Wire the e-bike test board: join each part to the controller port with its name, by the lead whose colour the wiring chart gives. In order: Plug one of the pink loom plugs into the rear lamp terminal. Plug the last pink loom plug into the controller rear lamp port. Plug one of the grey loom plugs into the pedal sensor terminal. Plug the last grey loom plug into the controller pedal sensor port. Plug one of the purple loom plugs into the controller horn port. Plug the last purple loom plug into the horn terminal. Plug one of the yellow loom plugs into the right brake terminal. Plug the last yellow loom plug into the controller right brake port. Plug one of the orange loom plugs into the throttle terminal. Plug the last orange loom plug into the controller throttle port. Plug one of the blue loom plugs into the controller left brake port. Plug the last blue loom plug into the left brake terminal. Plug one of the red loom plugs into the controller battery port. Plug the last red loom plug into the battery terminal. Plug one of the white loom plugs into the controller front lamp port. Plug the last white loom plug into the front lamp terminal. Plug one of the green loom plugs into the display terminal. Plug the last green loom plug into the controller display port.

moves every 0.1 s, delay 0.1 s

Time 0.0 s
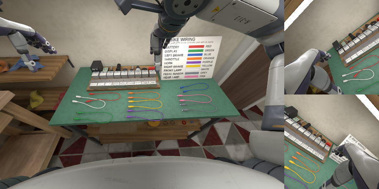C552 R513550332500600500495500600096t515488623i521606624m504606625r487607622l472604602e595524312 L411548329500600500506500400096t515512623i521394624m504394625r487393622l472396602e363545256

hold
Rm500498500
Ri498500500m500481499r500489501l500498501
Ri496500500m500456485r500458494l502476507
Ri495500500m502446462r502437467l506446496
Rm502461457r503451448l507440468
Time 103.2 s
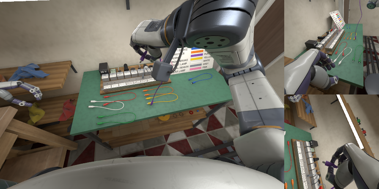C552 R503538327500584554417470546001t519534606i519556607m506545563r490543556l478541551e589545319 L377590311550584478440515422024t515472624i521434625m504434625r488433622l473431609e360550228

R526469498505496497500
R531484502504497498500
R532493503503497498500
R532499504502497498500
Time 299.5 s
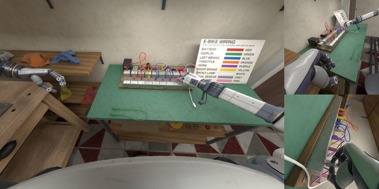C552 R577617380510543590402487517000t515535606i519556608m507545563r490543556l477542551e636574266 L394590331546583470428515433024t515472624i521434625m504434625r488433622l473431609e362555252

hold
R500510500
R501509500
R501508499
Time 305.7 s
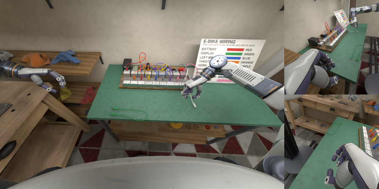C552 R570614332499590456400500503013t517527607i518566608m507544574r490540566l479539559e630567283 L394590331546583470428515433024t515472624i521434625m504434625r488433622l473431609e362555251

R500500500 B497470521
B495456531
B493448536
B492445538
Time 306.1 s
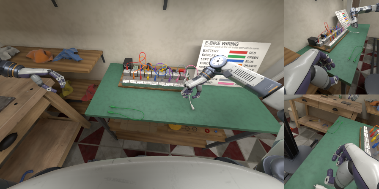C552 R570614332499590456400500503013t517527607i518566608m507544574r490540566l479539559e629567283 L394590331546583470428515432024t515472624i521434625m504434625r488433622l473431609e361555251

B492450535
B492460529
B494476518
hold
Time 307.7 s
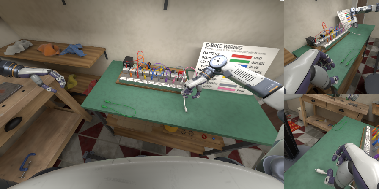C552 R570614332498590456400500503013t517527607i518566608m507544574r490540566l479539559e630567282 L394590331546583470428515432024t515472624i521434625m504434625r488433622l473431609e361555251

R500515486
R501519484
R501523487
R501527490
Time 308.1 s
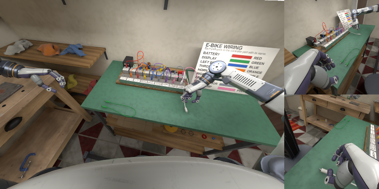C552 R570621326498590456400500503013t517527607i518566608m507544574r490540566l479539559e631568279 L394590331546583470428515432024t515472624i521434625m504434625r488433622l473431609e361555251

R500529495
R500528498
R500524500
R500520500
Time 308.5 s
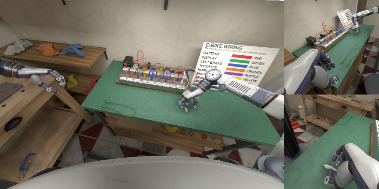C552 R570632325498590456400500503013t517527607i518566608m507544574r490540566l479539559e631571278 L394590331546583469428515432024t515472624i521434625m504434625r488433622l473431609e361555251

R500515500
R500510500
R500505500
hold
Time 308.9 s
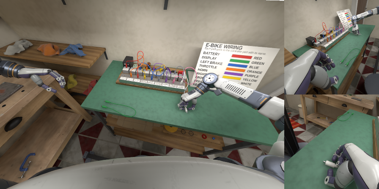C552 R570636325498590456400500503013t517528606i518566608m507544574r490540566l479539559e630573279 L394590331546583470428515432024t515472624i521434625m504434625r488433622l473431609e361555251

hold
Rt500505500i500495500
hold
Ri500495500
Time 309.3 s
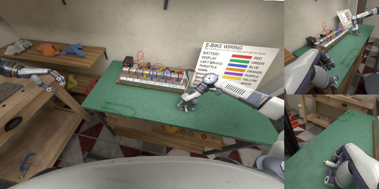C552 R570636325499590456400500503008t518530606i518563608m507544574r490540566l479539559e630573279 L394590331546583470428515432024t515472624i521434625m504434625r488433622l473431609e361555251

Ri501495500
Ri501495500
Rt500502500i501495500
Rt500503500i500497500
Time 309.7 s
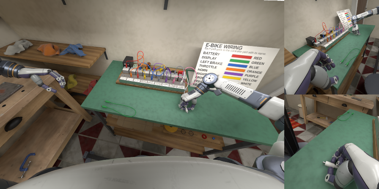C552 R570636325499590456400500503004t518532606i519558608m507544574r490540566l479539559e630573279 L394590331546583470428515433024t515472624i521434625m504434625r488433622l473431609e361555251

Rt500503499i500497498
Rt501510495i502490494m500500498r500501498l500500498
Rt502517490i504484489m500500497r500500497
Rt501513493i502487492m500500497r500500497l501500497
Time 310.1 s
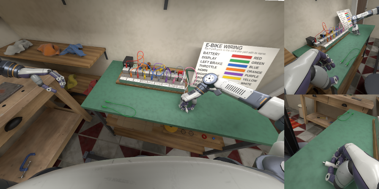C552 R570636325498590456400500503001t518534606i519556607m507544572r490541564l479539558e630573279 L394590331546583469428515432024t515472624i521434625m504434625r488433622l473431609e361555251

Rt500508496i501492495m500500497r500500497
Rt500506497i501493496m500500497r500500497l501501498
Rm500500497r500500497l500500498
Rt501506497m500500497r500500497l500500498
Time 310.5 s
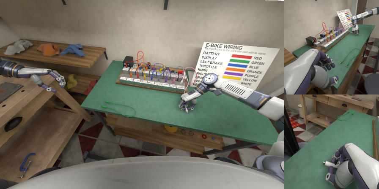C552 R570636325498590456400500503001t518534606i519556607m507544568r490540560l479540555e630573279 L394590331546583470428515433024t515472624i521434625m504434625r488433622l473431609e361555251

R500499500
R500491500m500500497r500501497l500501498
R499481501500499500500
R497467504504498499500
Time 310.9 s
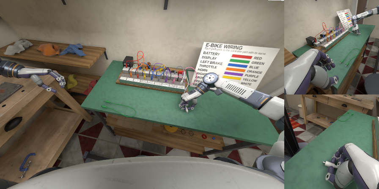C552 R570633325499590457400500503001t518534606i519556607m507544565r491541557l479540552e630572278 L394590331546583469428515432024t515472624i521434625m504434625r488433622l473431609e361555251

R493456508508496499500m500501498r499501499l500501499e504482501
R487446516514495498500
R480442523519493498500
R474444531524492498500r500502499
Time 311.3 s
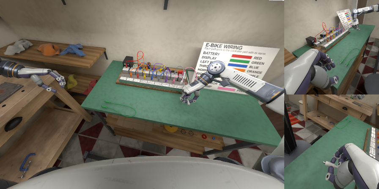C552 R565614331503596473400502496002t518534606i519556607m507545563r490542556l478541551e631566280 L394590331546583469428515433024t515472624i521434625m504434625r488433622l473431609e361555251

R470451536526492499500
R470459541528494500500
R473467543528496501500
R480475544529499501500t500507496
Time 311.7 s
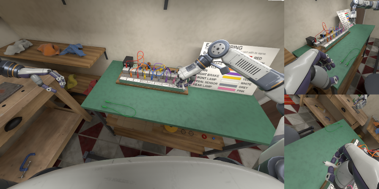C552 R555597347505600508401505489002t518534606i519556607m507545563r490543556l478541551e627563288 L394590331546583469428515433024t515472624i521434625m504434625r488433622l473431609e361555251

R486482543529502501500t500509495i502490494e497497505
R492488544529505502500t501511494i503488493e500499500
R495493544529508502500t501513493i503487492e501501498
R498498544528511501500t501515491i503485490
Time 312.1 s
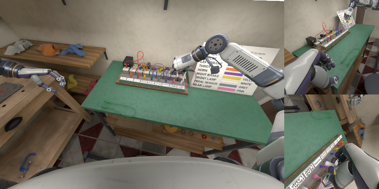C552 R550591366504590544400506497001t518535606i519556607m507545563r490543556l478541551e626563290 L394590331546583470428515433024t515472624i521434625m504434625r488433622l473431609e361555251

R499501544527513501500t502517490i504484489
R500504544526514500500
R501508544526515499500t502519489i504481488
R501515542524515498500
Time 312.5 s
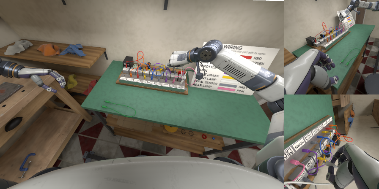C552 R550591384515569570402504517001t518535605i519556607m507545563r490543556l478541551e624567291 L394590331546583470428515433024t515472624i521434625m504434625r488433622l473431609e361555251

R501525538522515498500
R500538527516511498500
R501547516510507499500
R501546507505503499500
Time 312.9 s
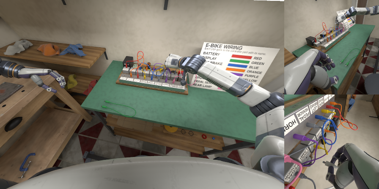C552 R551603396528552581405500532001t518535606i519556608m507545563r490543556l478541551e619578293 L394590331546583469428515433024t515472624i521434625m504434625r488433622l473431609e361555251

R502536502503502499500
R501521500t501516491i503484490l500501499
Rt501512494i503488493m500501499r500501499
Rt501509496i502490495r500500499
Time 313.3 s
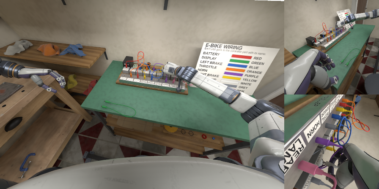C552 R551612397529550582406500534001t518535606i518556608m507545562r490544555l478542551e617584292 L394590331546583470428515433024t515472624i521434625m504434625r488433622l473431609e361555251

hold
Rm500499500
hold
hold
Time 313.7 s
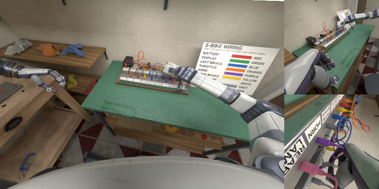C552 R551612397529550582406500534002t518534607i521556609m507545562r490543555l478542550e617584292 L394590331546583470428515432024t515472624i521434625m504434625r488433622l473431609e361555251

hold
hold
R499502503
R498503505
R497504508
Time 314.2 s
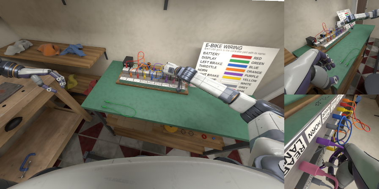C552 R551613398529550582406500534002t518534607i521556609m507545562r490543555l478542550e616585292 L394590331546583470428515433024t515472624i521434625m504434625r488433622l473431609e361555251

R497503510
R498503511
R498502511
R499502509
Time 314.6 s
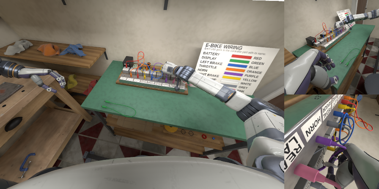C552 R550614401529550582406500534002t518534607i521556609m507545562r490543555l478542550e614585295 L394590331546583470428515433024t515472624i521434625m504434625r488433622l473431609e361555251

R499501507
hold
hold
hold
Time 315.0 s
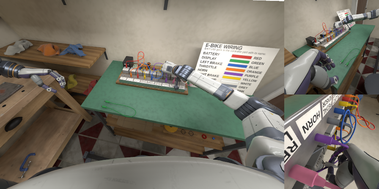C552 R549614403529550582406500534002t518534607i521556609m507545562r490543555l478542550e613585296 L394590331546583470428515433024t515472624i521434625m504434625r488433622l473431609e361555251

hold
hold
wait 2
R502500500502500505500
R503500500503500510500
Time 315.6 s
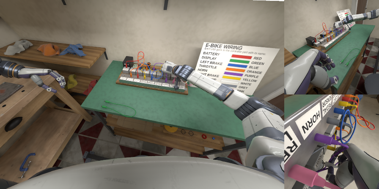C552 R549614403529550582406500534002t518534607i521556609m507545562r490543555l478542550e613585295 L394590331546583470428515433024t515472624i521434625m504434625r488433622l473431609e361555251

R505501499504500513500
R505500499505500512500
R504502499
R501503500502500503500
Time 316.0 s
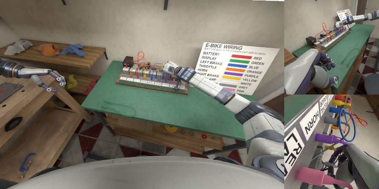C552 R551614403521549584407483533002t518534607i521556609m507545562r490543555l478542550e614590291 L394590331546583470428515432024t515472624i521434625m504434625r488433622l473431609e361555251

R500504501
R500504501
R501504500
R500504500
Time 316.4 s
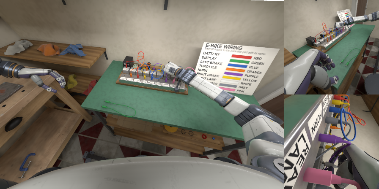C552 R551615403520549585407482533001t518534607i521556609m507545562r490543555l478542550e614591290 L394590331546583470428515432024t515472624i521434625m504434625r488433622l473431609e361555251

Rt501512494i500488493m500500501r500500501
Rt502514492i501486491
Rt502516491i501484490
Rt502518489i501483488
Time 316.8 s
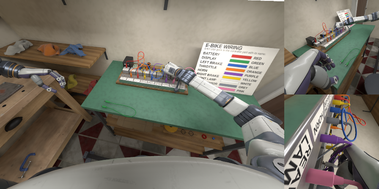C552 R551615403521549585407482533001t517534606i520556608m507545563r490543556l478542550e614591290 L394590331546583470428515433024t515472624i521434625m504434625r488433622l473431609e361555251

R500502500t504520488i504482487
Rt504521488i505481487
R500503500t504521487i505480486
R499506500
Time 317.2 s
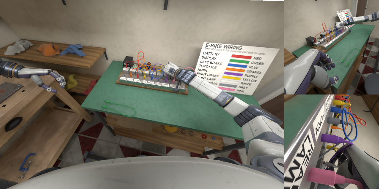C552 R551616403521549585407482533001t516534606i519555608m507545563r490543556l478542550e614591290 L394590331546583470428515433024t515472624i521434625m504434625r488433622l473431609e361555251

R498508499
R498509498
R498510498
R498510499
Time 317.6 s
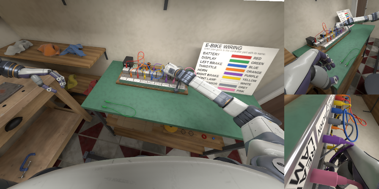C552 R551616402521548585407482533001t515535606i519556608m507545563r490543556l478542550e614592290 L394590331546583470428515433024t515472624i521434625m504434625r488433622l473431609e361555252

R499510499
R499511499
R499511499
R499512499
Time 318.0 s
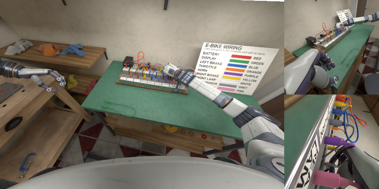C552 R550617402521548585407482533000t514535606i519556608m507545563r490543556l478542550e614593290 L394590331546583470428515433024t515472624i521434625m504434625r488433622l473431609e361555252

R500512499
R500512499
R500512500
R500513500
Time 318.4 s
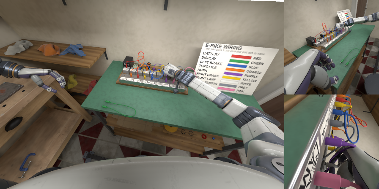C552 R550617402520548585407482533000t514535606i519556608m507545563r490543556l478542550e614593290 L394590331546583470428515433024t515472624i521434625m504434625r488433622l473431609e362555252

hold
hold
hold
hold
R500513500
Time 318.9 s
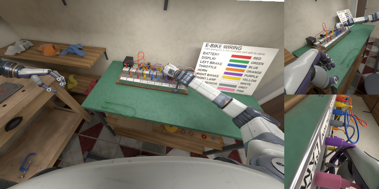C552 R550617402520548585407482533000t514535606i519556608m507545563r490543556l478542550e614593290 L394590331546583470428515433024t515472624i521434625m504434625r488433622l473431609e362555252

R499513499
R499514498
hold
R500511498
R499512499499500500500
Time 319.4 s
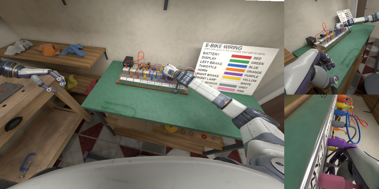C552 R550618402521548585407482533000t514535606i518556609m507545563r490543556l478542550e613593289 L394590331546583470428515433024t515472624i521434625m504434625r488433622l473431609e361555251

R499513500
R500513500
hold
R500514500
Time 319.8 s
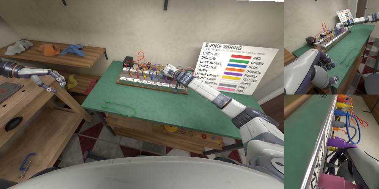C552 R550618402520549585407482533000t513535606i518556609m507545563r490543556l478542550e613593290 L394590331546583470428515433024t515472624i521434625m504434625r488433622l473431609e361555252

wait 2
R500511500
R500509500
R500507500
R500504500
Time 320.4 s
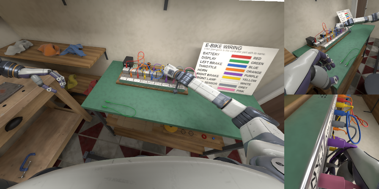C552 R550618402521549585407482533000t513535606i518556609m507545563r490543556l478542550e613593290 L394590331546583470428515433024t515472624i521434625m504434625r488433622l473431609e361555252

R500502500
R500499500
R500497500
R500496500
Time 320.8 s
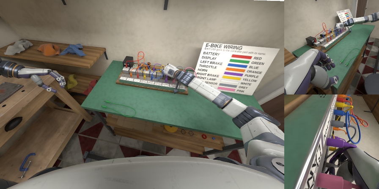C552 R550618402521549584407482533001t514535607i519556609m507545563r490543556l478542550e614592289 L394590331546583469428515432024t515472624i521434625m504434625r488433622l473431609e361555251

R500496499
hold
hold
R500499499500500500500
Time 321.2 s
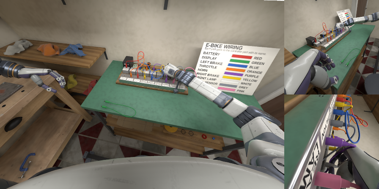C552 R550617401521549584407482533001t516534607i519555609m507545563r490543556l478542550e614592289 L394590331546583469428515432024t515472624i521434625m504434625r488433622l473431609e361555251

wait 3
Rt505522486i505480485
Rt504518490i504485489m500500502r500499501l500499501
Rt502507497i501497496m500499506r500498504l501498505
Rt501496500i499509499m500497508r500499506
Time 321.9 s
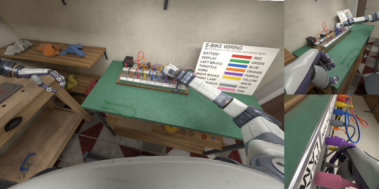C552 R550618402521549584407483533001t516534607i519555608m507545564r490543557l478542551e614592289 L394590331546583469428515432024t515472624i521434625m504434625r488433622l473431609e361555251

Rt502493499i499511499m500499505r500498508l501498507
Rt501492500i499511500
Rt500495500i499508500m499501504l500499503
Rt500499500r500500501
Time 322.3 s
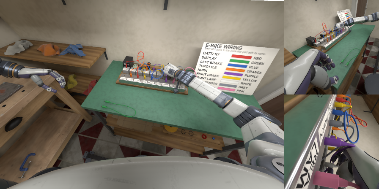C552 R550617401521549585407482533013t518527606i518567607m507543570r490540565l479539559e614592289 L394590331546583470428515433024t515472624i521434625m504434625r488433622l473431609e361555251

R500501500
R498497493
R495491484500501501500i500500501
R493476478499503503500i500499501
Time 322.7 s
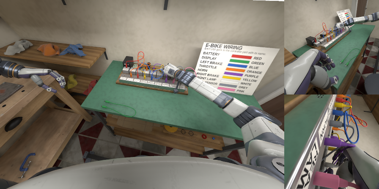C552 R550617400521549584407482533015t517527606i517570607m506543574r490540566l479539559e615592288 L394590331546583469428515432024t515472624i521434625m504434625r488433622l473431609e361555251

R493461476496505506500i500498501
R489454473493508511500i500497500
R482457467491511514500
R473467461489513517500
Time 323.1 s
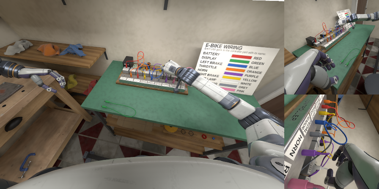C552 R546603390522557579413475542014t518527606i517568608m506543574r490540566l479539559e617591287 L394590331546583470428515432024t515472624i521434625m504434625r488433622l473431609e361555251

R466476456488515519500
R460486452486516520500
R458492451486516520500
R455498454486516520500e455527517
